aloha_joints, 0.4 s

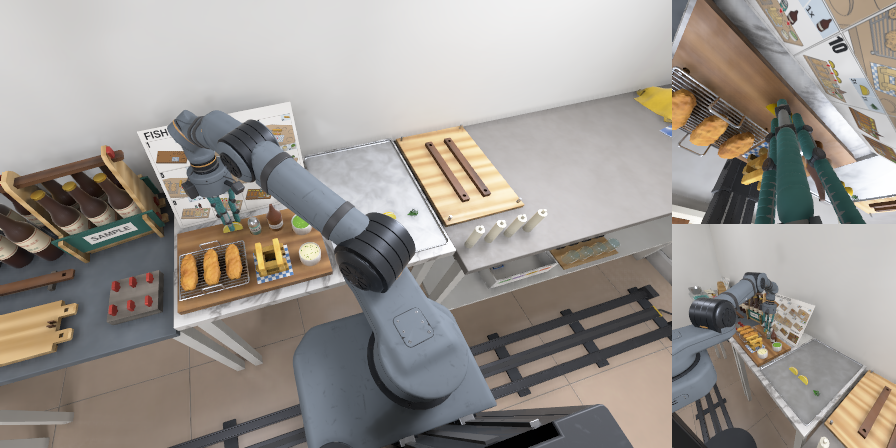R joints -9 -26 72 44 -19 87 -83, 573 316 53, -19 -1 -98, 98 1 -19, 26. Torso joints 861. Base. Camera 8 149 802, 53 -15 -84, -27 -96 0
[-0.158, -0.459, 1.254, 0.775, -0.334, 1.521, -1.445, 0.20, 0.861, 0.000, 0.000, 0.000]

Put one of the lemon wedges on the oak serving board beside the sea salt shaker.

[-0.134, -0.490, 1.292, 0.741, -0.329, 1.523, -1.450, 0.16, 0.862, 0.000, 0.000, 0.000]
